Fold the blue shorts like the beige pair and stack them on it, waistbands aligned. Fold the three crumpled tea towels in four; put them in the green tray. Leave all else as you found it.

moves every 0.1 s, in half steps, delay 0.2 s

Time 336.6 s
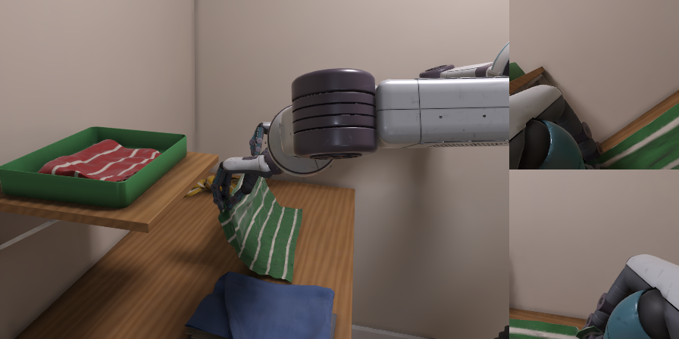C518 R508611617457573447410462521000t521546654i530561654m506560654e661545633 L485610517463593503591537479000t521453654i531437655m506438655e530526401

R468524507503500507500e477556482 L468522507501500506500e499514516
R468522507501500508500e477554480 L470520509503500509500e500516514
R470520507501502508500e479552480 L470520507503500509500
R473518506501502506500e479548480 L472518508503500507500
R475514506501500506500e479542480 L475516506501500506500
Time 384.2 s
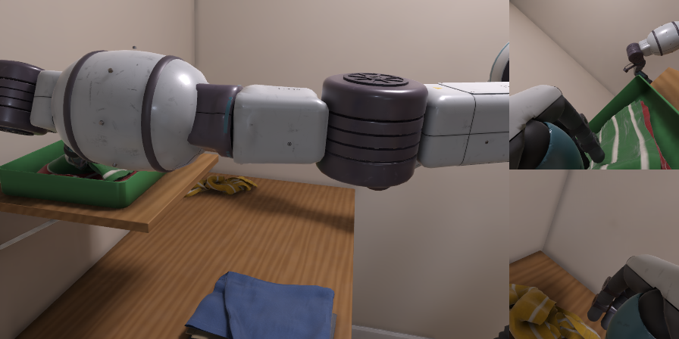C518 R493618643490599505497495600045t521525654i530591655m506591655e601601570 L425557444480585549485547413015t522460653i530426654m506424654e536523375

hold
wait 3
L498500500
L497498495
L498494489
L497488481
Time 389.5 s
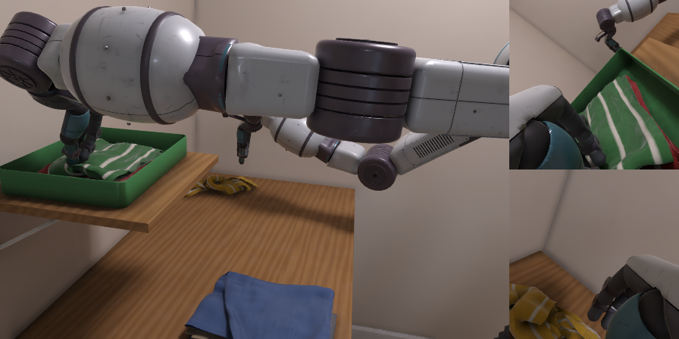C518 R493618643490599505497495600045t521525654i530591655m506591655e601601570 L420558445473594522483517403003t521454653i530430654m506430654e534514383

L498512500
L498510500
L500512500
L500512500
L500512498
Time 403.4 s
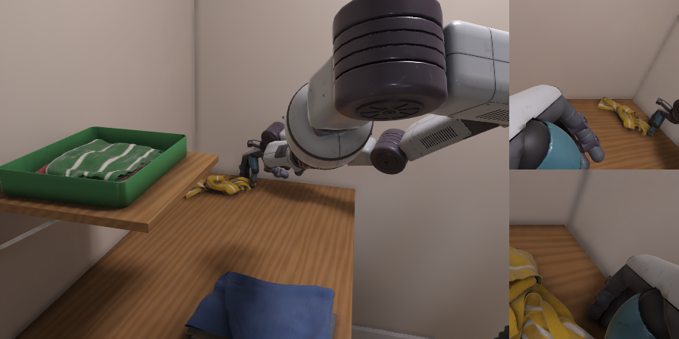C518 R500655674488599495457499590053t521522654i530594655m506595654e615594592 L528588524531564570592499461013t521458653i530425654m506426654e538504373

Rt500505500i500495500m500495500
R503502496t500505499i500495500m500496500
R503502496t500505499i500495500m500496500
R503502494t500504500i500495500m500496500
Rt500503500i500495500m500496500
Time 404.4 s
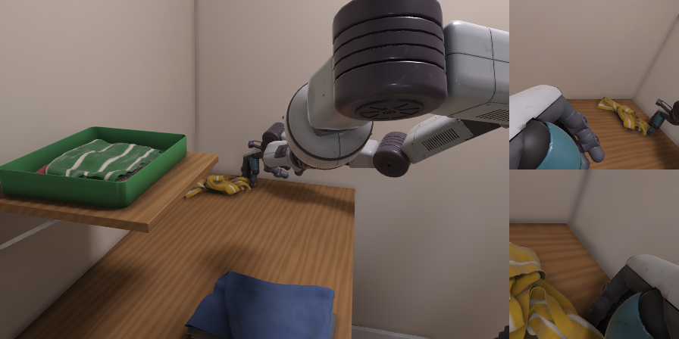C518 R501655672488599495457499590026t522535653i530579655m506583654e618597591 L528588524531564570592499461013t521458653i530425654m506426654e538504373

R501502496t500504500i500494500m500495500
R503502494t500504500i500494500m500496500
R503502494t500504500i500494500m500495500
R503502496t500504500i500494500m500496500
R503502496t500504500i500494500m499496500
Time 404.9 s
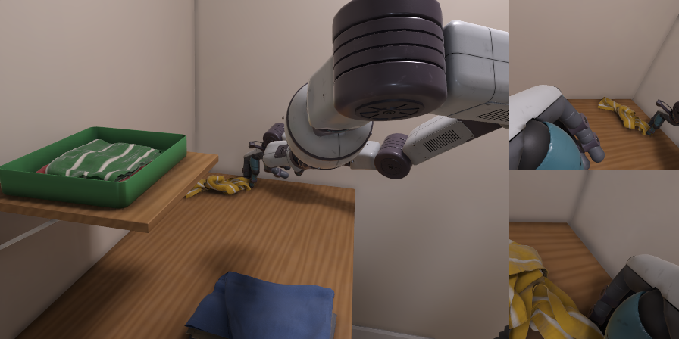C518 R501655671488599495457499590012t522540653i530570655m506576654e619598591 L528588524531564570592499461013t521458653i530425654m506426654e538504373

R501502496t499504500i500493499m499496500
R501502496t499504500i500494499m500496500
R501502494t500505500m500496501
R503502494t501507499m500496500
Rt501503499i500497499m500495500
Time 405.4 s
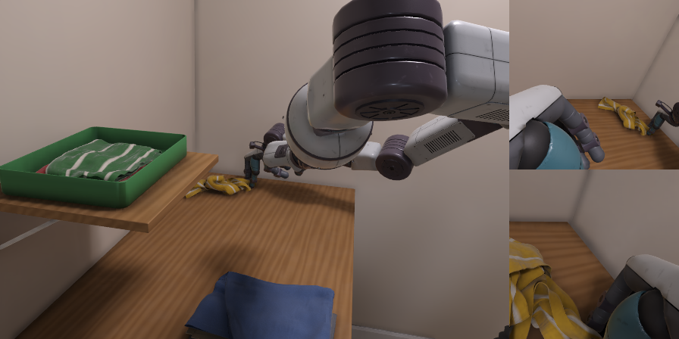C518 R502655670488599495457499590003t521544654i530564655m506570654e620599591 L528588524531564570592499461013t521458653i530425654m506426654e538504373

Rm500495500
Rm500495500
Rm500495500
Rt501509498i499494498m500499499
Rt501515496i499490497m501498498
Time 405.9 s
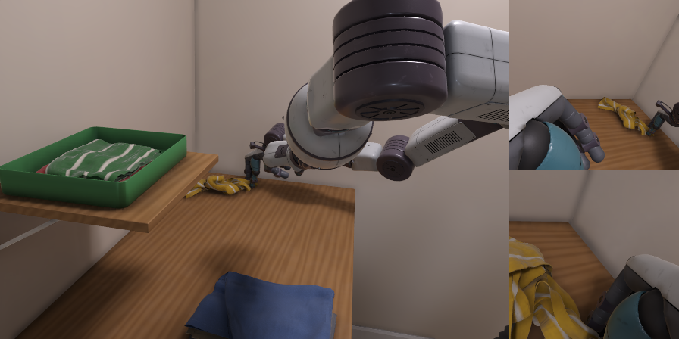C518 R502655669488599495457499590000t521543654i530564655m505563655e621600591 L528588524531564570592499461013t521458653i530425654m506426654e538504373

Rt502519494i499487495m501497497
Rt502519494
R500500500
R500494500
R500484498
R501470496500502502500
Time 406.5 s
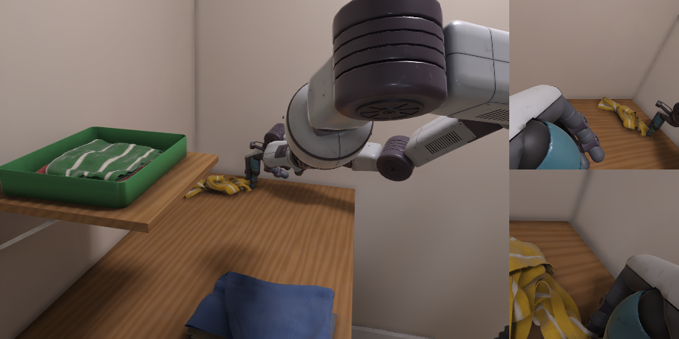C518 R502655669488599495457499590000t521543654i530562655m506564654e621600591 L528588524531564570592499461013t521458653i530425654m506426654e538504373

R501462494t501515496i500492497m500497499e512498510
R501458492502500500500t501511497i500494498m500498500
R502454490
R500456486t501512497m500498499
R500456486502498498500
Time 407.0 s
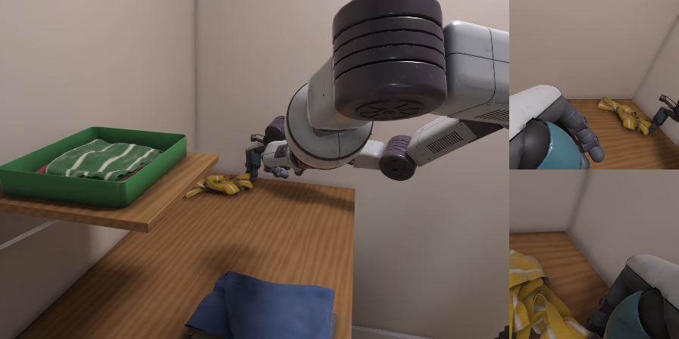C518 R502646667487599496458498591000t521543654i530562655m506565655e623600592 L528588524531564570592499461013t521458653i530425654m506426654e538504373

R501458482
R501456482502498498500
R501456482502498498500
R501458480502498498500
R501460480
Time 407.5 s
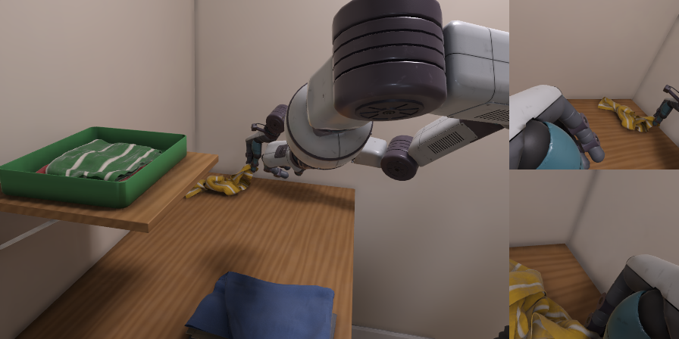C518 R503634663488599498457497590000t521543654i530562655m506565655e625600593 L528588524531564570592499461013t521458653i530425654m506426654e538504373

R501464480502498498500
R501470484
R500482488
R499490494
hold
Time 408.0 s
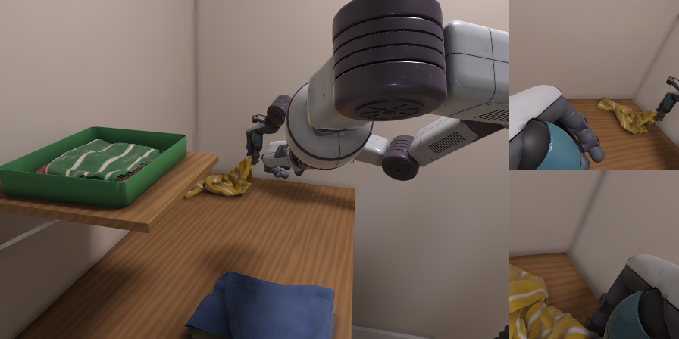C518 R503625658489599500455495589000t521543654i530562655m506565655e626600594 L528588524531564570592499461013t521458653i530425654m506426654e538504373

hold
hold
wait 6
Re513488518
Re524472539
Rt501512497e529462547
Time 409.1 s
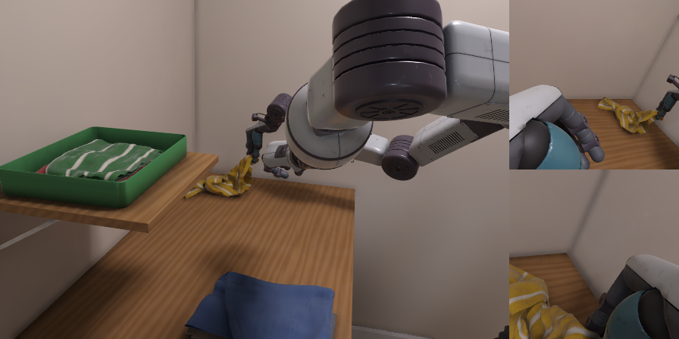C518 R503624658489599499455495589000t521543654i530562655m506565655e626600594 L528588524531564570592499461013t521458653i530425654m506426654e538504373

R500498502e527460547
Rt501514496i499493497m500497498e525458547
R500498502500500502500t501515496i499491497m500496498e523458544
Rt501517495e520456540
Rt502518494i499490496m500495498e516454537
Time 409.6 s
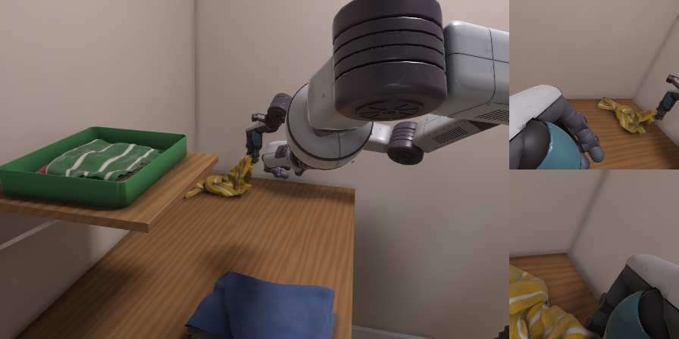C518 R503625658489599500455495589000t521543654i530562655m506565654e632591605 L528588524531564570592499461013t521458653i530425654m506426654e538505373

Rt501516495i499490496m500496498e514452537
Rt502517495i499488496e512452535
R500498500t502519494i499487495m501495498e509452530
Re506452527
R500496502e504452525
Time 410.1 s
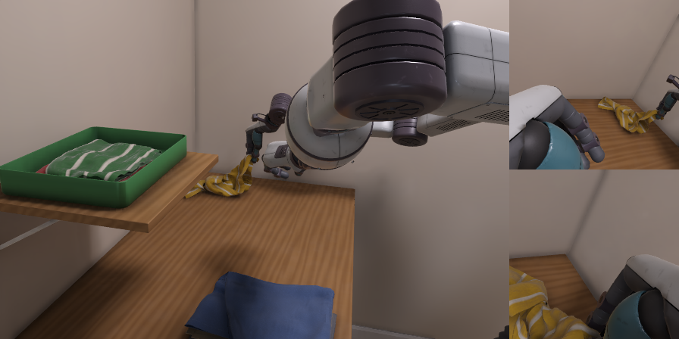C518 R503625657488599500455495589000t521544654i530563655m505564654e636579615 L528588524531564570592499461013t521458653i530425654m506426654e538505373

Rt502518495i500489496e504454525
Rt502517495i500490497m500496498e502454523
Rt502516495i500491497e501454518
R498496500500500500500t501514496i500492497m500497498e499454516
Rt501515495i500490496e497456516
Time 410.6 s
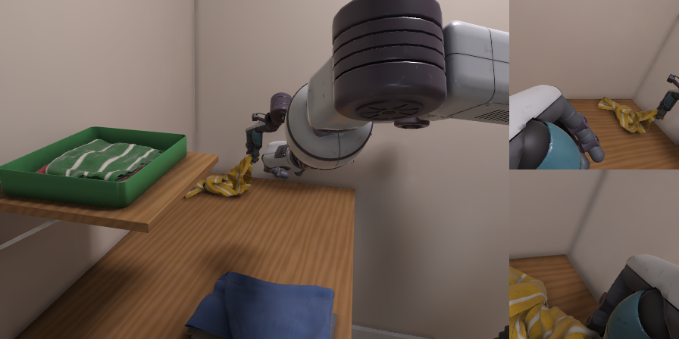C518 R503625658488599499455495589000t521544654i529563655m506564655e637567621 L528588524531564570592499461013t521458653i530425654m506426654e538505373

Rt501514496i500491497e498458514
Rt501513497i500494498m500497499e498458512
Re496458510
R502500500t501512497e494460509
R500498500e494460509
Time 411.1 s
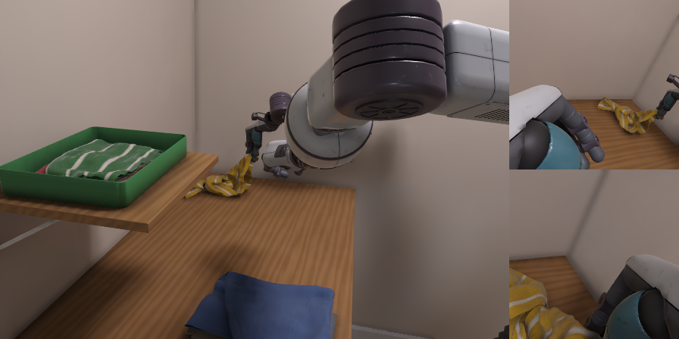C518 R503624658488599500455495589000t521543654i530562655m505565655e636555625 L528588524530564570592500461013t521458653i530425654m506426654e538504373

Re493460507
Re491462505
R498496502t501513497e491460505
Rt501512497e491462503
R500500500500500500500e489462502
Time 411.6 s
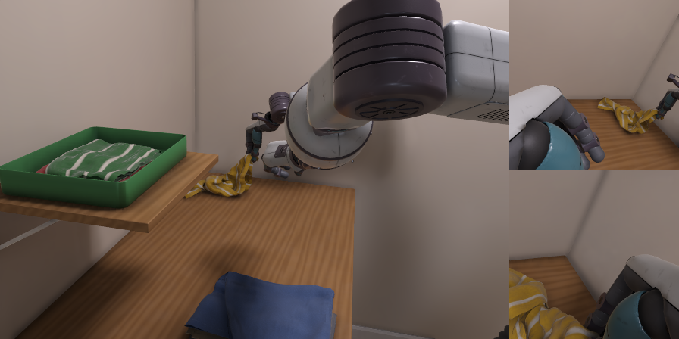C518 R503624657488599499455495589000t521543655i531562655m505565655e634545627 L528588524531564570592500461013t521458653i530425654m506426654e538504373

Rt501513496e492460501
Rt501512497e488462500
Re486462500
R498498500e486462498 Lt500502500i500499501m500499501
R498494500e490472498 L500500500500498500500t500505500i500495501m500495501
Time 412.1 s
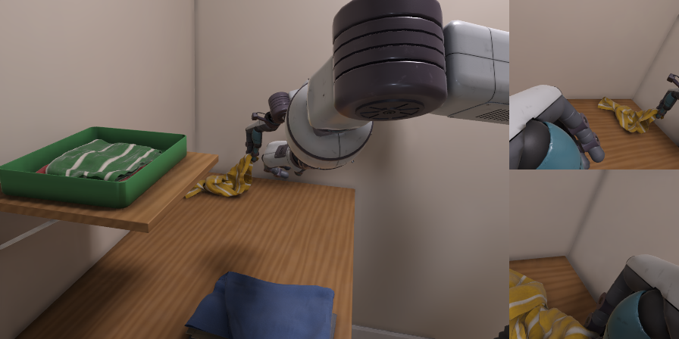C518 R503625658488599499455495589000t521543655i531562655m505565655e631535627 L528588524531564570592499461013t521458653i530425654m506426654e538504373

R498490498 L502500500t500508500i500492500m500492500
R501488494500502500500 L504502501500496500500t500507500m500493500e499518494
R499482494500504500500 L502498500500494500500e502524490
R499478492 L502500500500494500500m500498500e501524492
R498474489500504498500 L502500500500494500500e501522496
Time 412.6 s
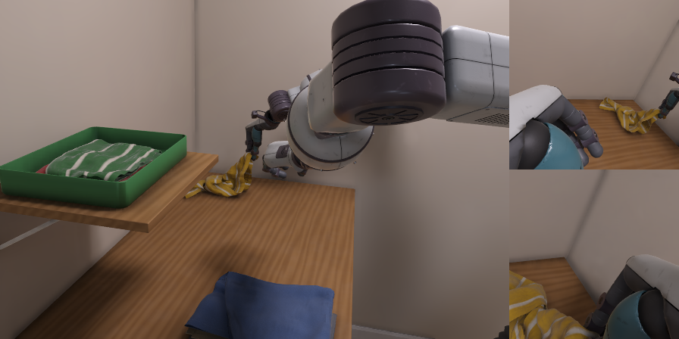C518 R503622657488599499456495590000t521543655i531562655m505565655e629529627 L528588524529564571593499463028t521466653i530418654m506418655e538506373

R500476488500506498500 L504504501500492500500e499528494
R498470488 L504502501502490500500e499530494
R498466486500506498500 L504500503502490502500e499530494
R499462482500506498500 L506500503500488502500e499532496
R499456480500508500500t501513496 L506500503500488500500
